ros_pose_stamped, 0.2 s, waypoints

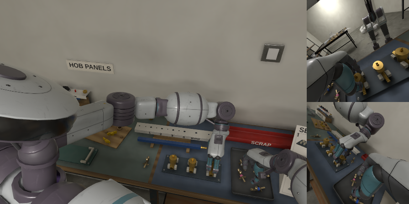R 689 -324 97, 3 12 -99, 70 70 11, 28, tips 21 24 153, 22 91 155, 9 54 93. L 682 -167 57, 0 -1 -100, 93 37 0, 26, tips 21 -35 152, 34 -81 155, 8 -81 154. Base. Camera -62 -386 954, 66 47 -59, 56 -83 -3
right_pose: {position: {x: 0.6889, y: -0.3240, z: 0.0968}, orientation: {x: -0.379, y: -0.923, z: -0.061, w: 0.010}}
right_gripper: {position: 0.0280}
right_thumb: {thumb_x: 0.0211, thumb_y: 0.0245, thumb_z: 0.1534}
right_index: {index_x: 0.0217, index_y: 0.0915, index_z: 0.1546}
right_middle: {middle_x: 0.0088, middle_y: 0.0544, middle_z: 0.0927}
left_pose: {position: {x: 0.6822, y: -0.1673, z: 0.0571}, orientation: {x: 0.561, y: 0.828, z: -0.004, w: 0.004}}
left_gripper: {position: 0.0259}
left_thumb: {thumb_x: 0.0214, thumb_y: -0.0348, thumb_z: 0.1523}
left_index: {index_x: 0.0340, index_y: -0.0809, index_z: 0.1547}
left_middle: {middle_x: 0.0082, middle_y: -0.0812, middle_z: 0.1543}
base: {forward: 0.0000, left: 0.0000, turn_left: 0.000}

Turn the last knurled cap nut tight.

right_pose: {position: {x: 0.6888, y: -0.3232, z: 0.0979}, orientation: {x: -0.379, y: -0.923, z: -0.061, w: 0.010}}
right_gripper: {position: 0.0275}
right_thumb: {thumb_x: 0.0212, thumb_y: 0.0253, thumb_z: 0.1530}
right_index: {index_x: 0.0216, index_y: 0.0908, index_z: 0.1546}
right_middle: {middle_x: 0.0088, middle_y: 0.0546, middle_z: 0.0928}
left_pose: {position: {x: 0.6827, y: -0.1662, z: 0.0569}, orientation: {x: 0.658, y: 0.753, z: 0.007, w: -0.001}}
left_gripper: {position: 0.0114}
left_thumb: {thumb_x: 0.0240, thumb_y: -0.0553, thumb_z: 0.1461}
left_index: {index_x: 0.0319, index_y: -0.0673, index_z: 0.1507}
left_middle: {middle_x: 0.0081, middle_y: -0.0710, middle_z: 0.1508}
